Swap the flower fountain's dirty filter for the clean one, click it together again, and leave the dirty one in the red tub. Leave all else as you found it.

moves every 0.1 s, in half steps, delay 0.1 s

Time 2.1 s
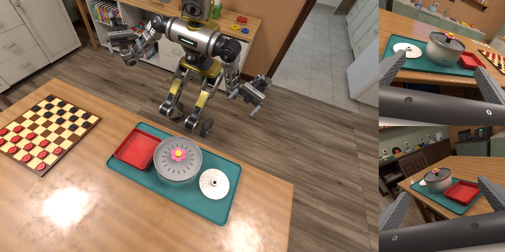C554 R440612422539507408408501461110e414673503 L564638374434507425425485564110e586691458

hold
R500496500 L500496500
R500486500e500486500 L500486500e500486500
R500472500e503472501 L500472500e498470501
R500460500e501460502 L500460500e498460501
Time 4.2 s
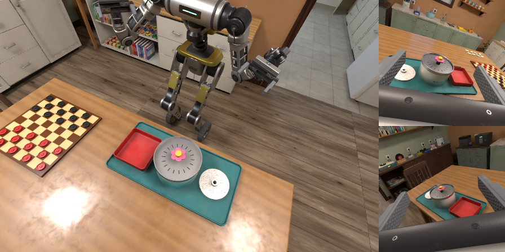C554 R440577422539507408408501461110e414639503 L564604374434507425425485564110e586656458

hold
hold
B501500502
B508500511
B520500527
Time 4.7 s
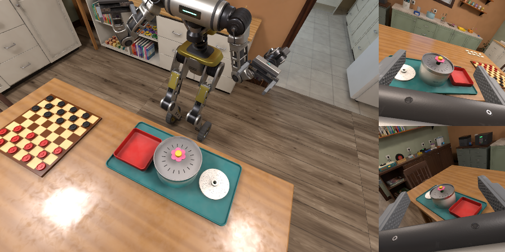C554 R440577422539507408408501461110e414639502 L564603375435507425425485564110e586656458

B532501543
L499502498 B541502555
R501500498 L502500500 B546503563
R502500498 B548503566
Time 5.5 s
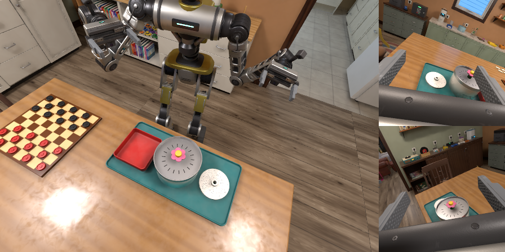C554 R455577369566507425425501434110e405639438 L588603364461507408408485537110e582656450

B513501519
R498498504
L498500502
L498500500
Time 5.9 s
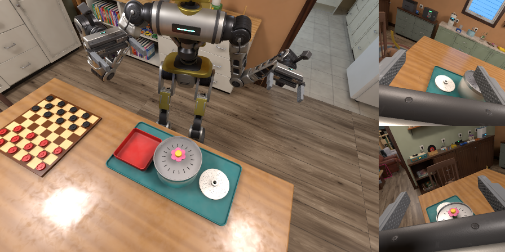C554 R460577358571507430429501429110e406639424 L593603362468507406406485531110e582656448

hold
R500500500
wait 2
E499502
E492516
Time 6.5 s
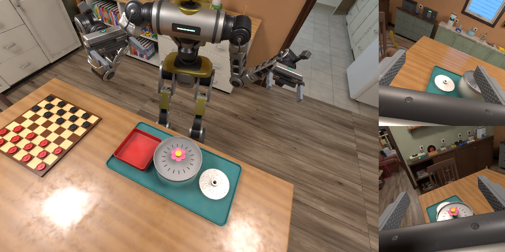C554 R460577359571507429429501429110e406639424 L593603362468507406406485531110e582656448

E481538
E474552
E477547
hold
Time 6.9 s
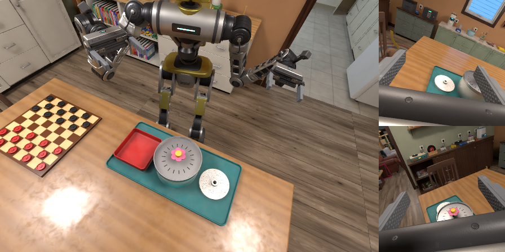C554 R460577359571507429429501429110e406639424 L593603362468507406406485531110e582656448

hold
hold
hold
hold
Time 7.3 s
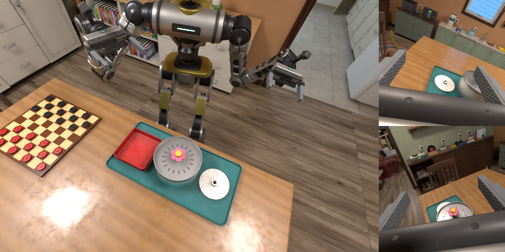C554 R460577359571507429429501429110e406639424 L593603362468507406406485531110e582656448

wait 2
R500508494504502502497 L492502492502504504500
R502518488508504504500 L481506483504508508496
R503530478514508507493 L469510469506512512500
R503544468520510511484 L456512458509518516495
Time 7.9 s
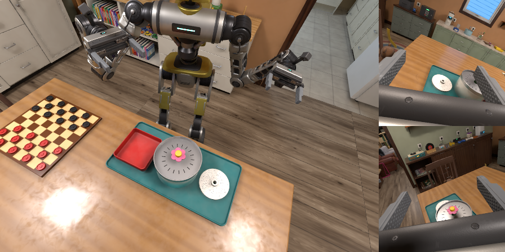C554 R460579358569510429428502430107e405638424 L591604361465507407408482534106e582656447

R503554460524512513500 L442514450511522520500
R502558456527514515491 L430512446513526522496
R502560458527514517500 L422510447515528517500
R502562458529514515491 L416510449517528515496
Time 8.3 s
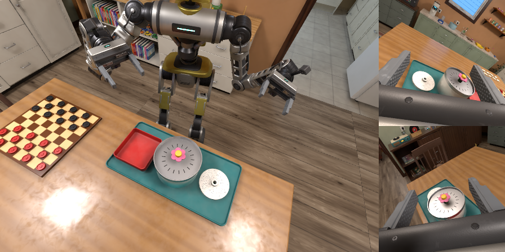C554 R461590349561529426422506438082e404635421 L578607350449508415418466546097e585656439

R502562458529516515500 L410506451518528511500e510492436
R502560458529516515490 L404504455518530507495e507488428
R503560460529514515500 L401504462520530503500e507484428
R503560460529514517491 L399504468520528499495e505480426
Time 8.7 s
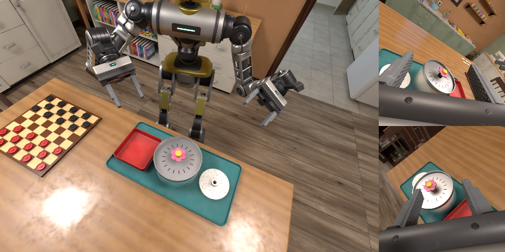C554 R461604340548552429414509449063e405631414 L559608339430513430433453557088e587654425

R503558460527514517500 L397504474520526493500e501476424
R503558462527514515491 L397506480522526489495e495472420
R503558462529514515500 L397506486521524485500e487468420
R503558462529514515491 L402510490521522481496e481466423
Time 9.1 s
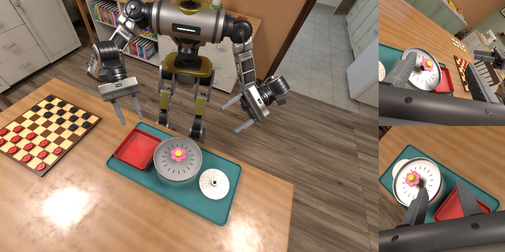C554 R462617331533571438408508460045e410627406 L536609333418526449444445562078e588649408

R501558462527516515500 L408514495519520477500e475464427
R501556464527516515493 L416516499517516473495e469462431
R503550466524512513500 L426518501517512471500
R503544472520510513497e523470469 L434522500515510469496
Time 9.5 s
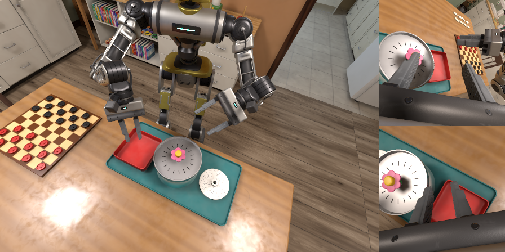C554 R462630322517586452404504473029e418623397 L515612331418546466444446562069e582641392

R501532480514508509500e513474478 L446524500511506468500
R500518488510506506500 L456526500509502466496
R500508494 L466526497509498464500
L476526495507496464496
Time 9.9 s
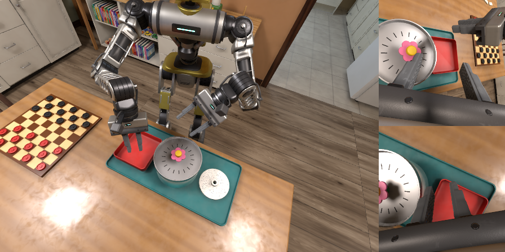C554 R463638318508593463402500479026e422618392 L503618331431568475434455560061e575633381

L486524493503494466500
L494524490501492466497e493456472
L501524486499488466500e507444470
L509524482497486466497e503450474
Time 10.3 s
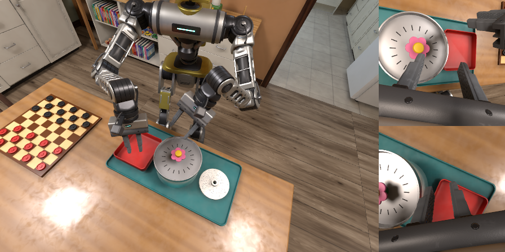C554 R463638317508593463402500479026e423618392 L499623329454585475421473556054e570624374

L511526480497486470500e495462480
L509532478495488474500e495470486
L507538478495492480500e496486494
L503540480498494488500
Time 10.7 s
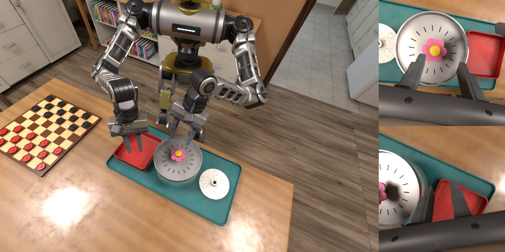C554 R463638317508593463402500479026e423618392 L501630325478592469412494547051e570614369

L497532486
L496522492500500498500
L498512496
hold
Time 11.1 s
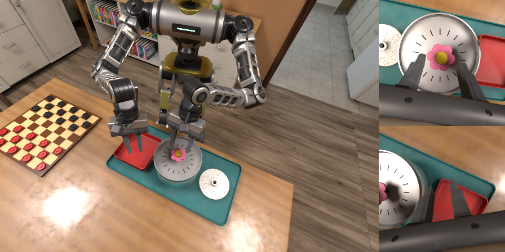C554 R463638317508593463402500479026e423618392 L501637321484593468411500545051e568615369

hold
hold
L498506500
L498514498
L498524498
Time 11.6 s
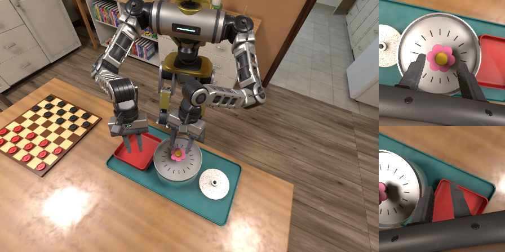C554 R463638317508593463402500479026e423618392 L501638321484593468411500545051e568615369

L498532498
L498530498
L498524498
L500516498
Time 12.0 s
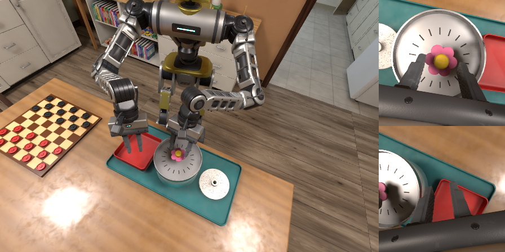C554 R463638317508593463402500479026e423618392 L500644321484593468411500545051e569618370

L500510500
hold
hold
L500500500500500502460
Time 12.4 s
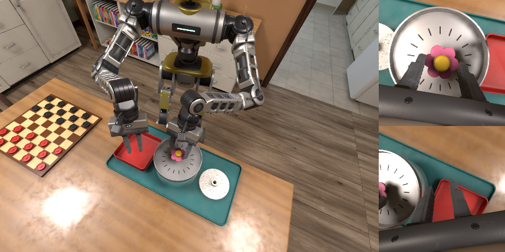C554 R463638317508593463402500479026e423618392 L500646321484593468411500545051e569619371

L500500500500500502460
L500500500500500500466
hold
hold
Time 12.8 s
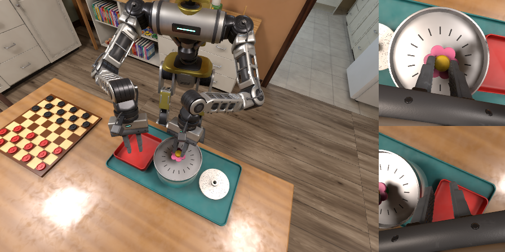C554 R463638317508593463402500479026e423618392 L500646321483593468411500545023e569619371

hold
L500494500
L500490500
L500484500
L500486502
L500494500
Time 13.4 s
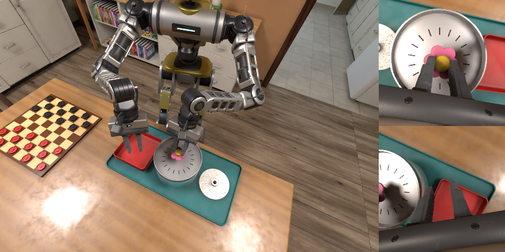C554 R463638317508593463402500479026e423618392 L500644321483593468411500545023e569618371

hold
hold
hold
L502486500
R502500500 L506470498
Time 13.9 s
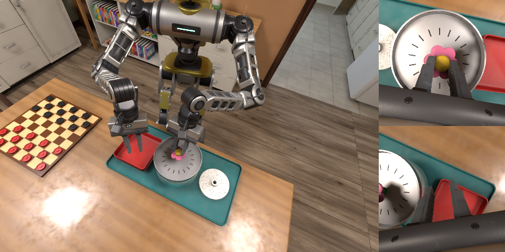C554 R463638317508593463402500479026e423618392 L500644321483593468411500545023e569618370

R510504500 L522456493500498500500
R524508497 L542452490500494500500
R542512496500502500500 L567466484500490500500
R554518496 L587484479500486500500
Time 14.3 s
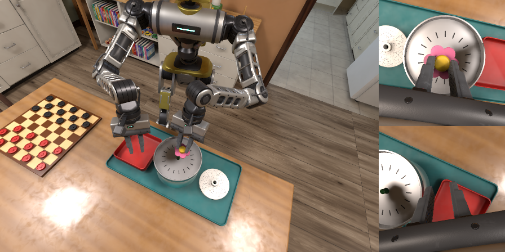C554 R465639317508593463402500479026e424618392 L505635319484593467410500543023e571614369

R552524496 L599498476500486500500
R544528496 L599506476500488500500
R526524497 L599514476500486500500e555506524
R512516498 L599520476502486498500e551508528
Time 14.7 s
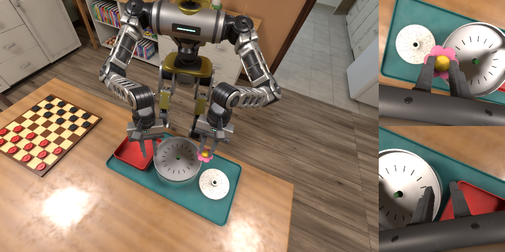C554 R476644316508593463402500480026e431619390 L526634314487593466406499534023e585613373

R504508500 L595528477500486498500
L593536477500484500500
L591544479500484500500
L589548479500484500500
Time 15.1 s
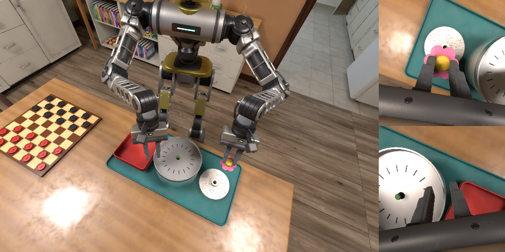C554 R478646316508593463402500480026e432620390 L547640309491593465403500523023e596615379

L587550481500484500500
L585550481498484500500
L581552481498484500500
L575556483500486498500
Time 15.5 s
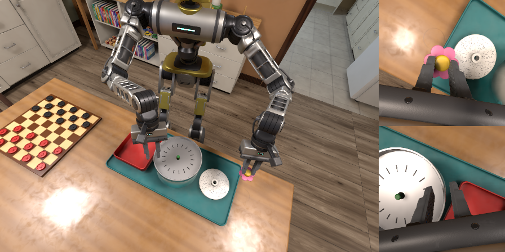C554 R478646316508593463402500480026e432620390 L567651305495593464401499511023e604616386

L560560486500490498500
L542564490500494500500
L524558495
L510544498
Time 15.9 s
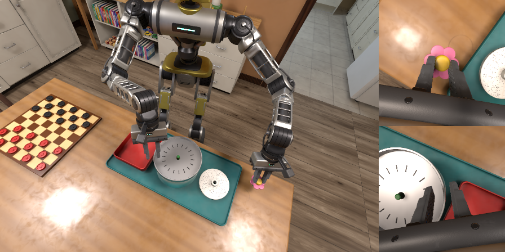C554 R478646316508593463402500480026e432620390 L580664301499593464400500503023e606618389

L504526500
L500512500
hold
L500502500500500500527
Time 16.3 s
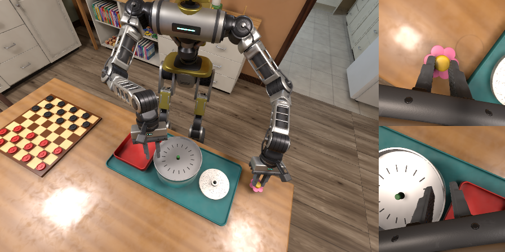C554 R478646316508593463402500480026e432620390 L582671301499593464400500503023e605620389

hold
hold
hold
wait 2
R500508500
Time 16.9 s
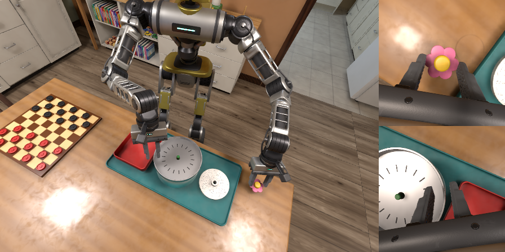C554 R478646316508593463402500480026e432620390 L582671301499593464400500503050e605620389

R500516500
R500524498
R500530498
R500528500
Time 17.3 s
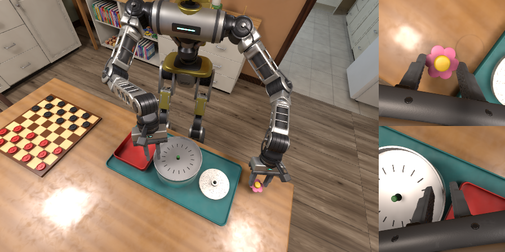C554 R478650316508593463402500480026e432621391 L582671301499593464400500503050e605620389

R500522500
R500516500
R500510500
R500504500
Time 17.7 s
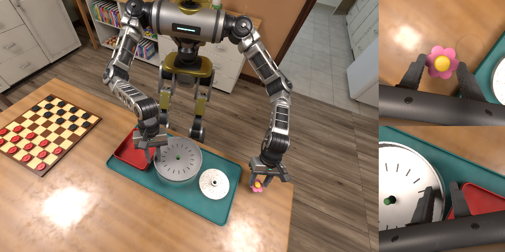C554 R478654316508593463402500480026e432623392 L582671301499593464400500503050e605620389

hold
R500500500500500500474
hold
hold
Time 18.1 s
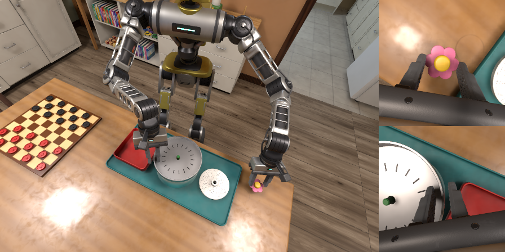C554 R478655316508593463402500480006e432623392 L582671301499593464400500503050e605620389

hold
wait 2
R500492500 L496482500
R500482500 L490462502
R496464500 L472442507500502500500
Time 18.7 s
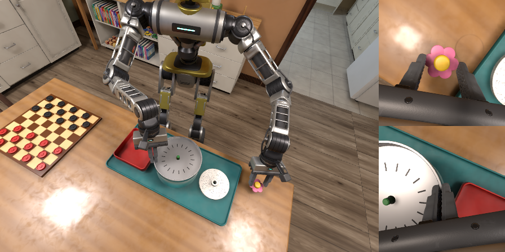C554 R478654316507593463402500480003e432623392 L581670301499593464400500503050e605620389

R490452500500502498500e498488492 L452432512500506500500
R470452497500506498500 L431440517500512500500
R448462496500510500500 L413454519500516500500
R426476495500514500500 L405462521500516500500
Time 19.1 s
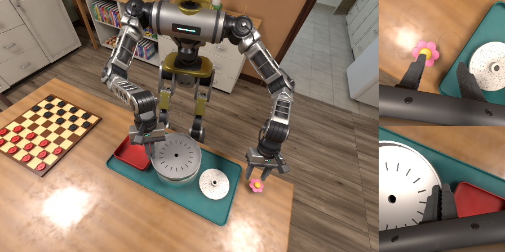C554 R475646315507593463402500482003e431620390 L571657304497593464400500508050e605617387

R412490493500518498500 L401464522500516500500
R404498493500518498500 L401466524500518500500
R400500494500518500500 L401470524500518500500
R400500494500518500500 L399476524500516500500
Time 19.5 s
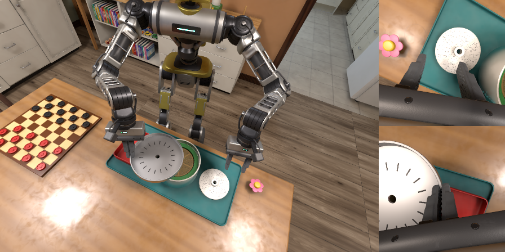C554 R456643314502593462400500494003e421619393 L550648309493593464402500520050e598617382

R400500492500520498500e467498517 L397482524500516500500
R400498492500520498500 L397488524500516500500
R400498494500518500500 L397490524500514502500e435510478
R400498494498518500500 L399496526500516502500
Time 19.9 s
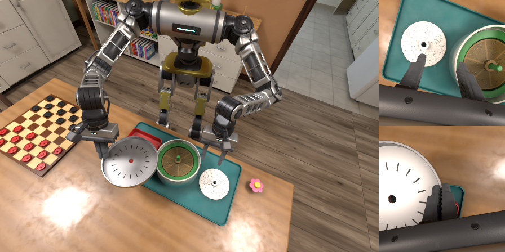C554 R433643312497593463400500509003e413618397 L527644314489593465405500532050e586617375

R400500494498518500500 L403502524500516500500
R404498493500518500500 L417514521500512500500
R410498493500518498500 L435524516500510500500
R432498494500514500500 L460528509
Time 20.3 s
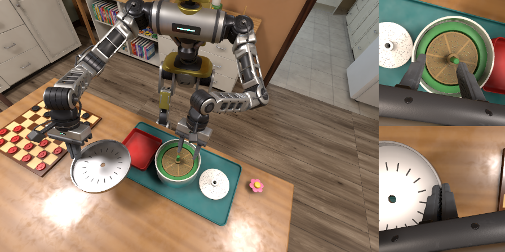C554 R411643311491593464403500523003e407614399 L506645319485593467409500542050e573619372

R454498498498508500500 L480524505
R478498499498504500500 L496514502
L500504502
R502498500 L500500500
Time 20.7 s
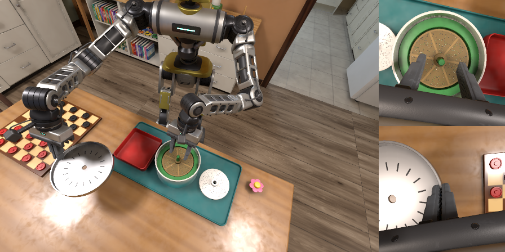C554 R400643310489593464405500530003e405611400 L500650320484593467411500545050e569621372

hold
hold
hold
L500508500
L500520500
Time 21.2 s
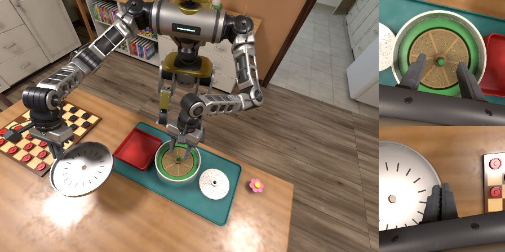C554 R400643310488593464405500530003e405611400 L500650320484593467411500545050e569621372

L500534502
L502542502
L502540500
L500530500
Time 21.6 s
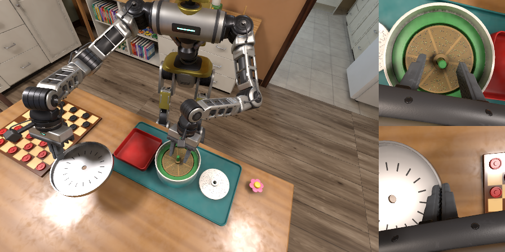C554 R400643310489593464405500530003e405611400 L500658321484593467411500545050e570624374

L500520502
L500512502
hold
hold
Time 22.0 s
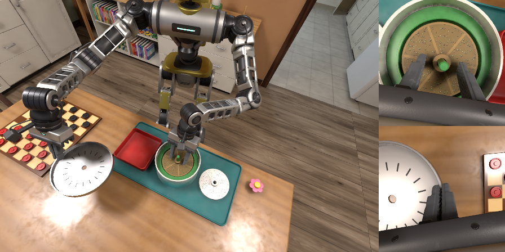C554 R400643310489593464405500530003e405611400 L500662321484593467411500545050e570625375

L500500500500500500460
L500500500500500500460
L500500500500500500464
hold
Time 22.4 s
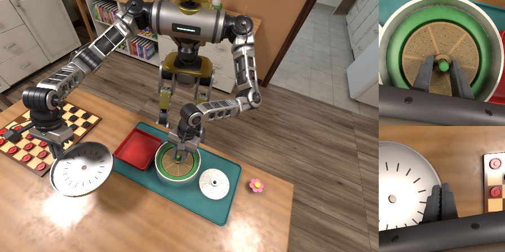C554 R400643310489593464405500530003e405611400 L500662321484593467411500545027e570625375

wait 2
L500490500
L500478500
L500458500
L500440500
L492428502500502500500
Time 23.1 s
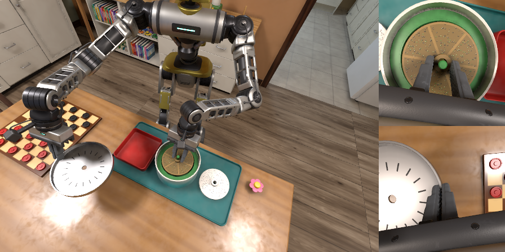C554 R400643310489593464405500530003e405611400 L500657321484593467411500545027e570624374

L480426509500504500500
L453444520500508502500
L433468528500510500500
L419486537500512500500e438496496
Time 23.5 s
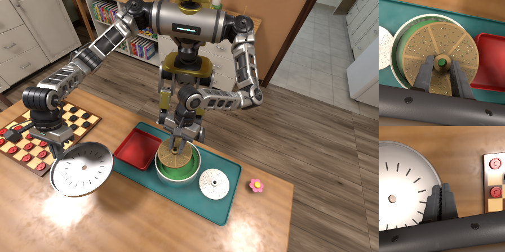C554 R400643310488593464405500530003e405611400 L495642323482593468412500548027e565617370

L411494539500514500500e434500500
L409500541500516500500e432496502
L411502539500516500500
L415510537500516502500
